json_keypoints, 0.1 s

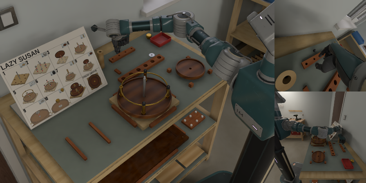R 253 -754 81, 0 0 -100, -66 -75 0, 14, tips 15 26 124, 16 67 125, 6 44 74, -10 40 66, -21 39 60. Base. Camera 773 457 1066, -33 -63 -70, -89 46 0
{"arm": {"points": [252.6, -754.7, 200.9, 264.2, -741.7, 80.9, 241.7, -767.0, 80.8], "thumb": [15.1, 26.4, 124.2], "index": [15.6, 67.0, 125.5], "middle": [6.3, 43.6, 74.4], "ring": [-9.7, 40.3, 65.8], "little": [-20.9, 38.7, 60.0]}, "base": [0.0, 0.0, 0.000]}

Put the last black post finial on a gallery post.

{"arm": {"points": [238.7, -785.4, 190.9, 252.2, -774.8, 70.9, 225.7, -796.1, 70.9], "thumb": [15.2, 26.7, 124.3], "index": [15.4, 66.8, 125.5], "middle": [6.2, 43.5, 74.4], "ring": [-9.8, 40.2, 65.2], "little": [-20.6, 38.6, 60.0]}, "base": [0.1, 0.1, 0.000]}
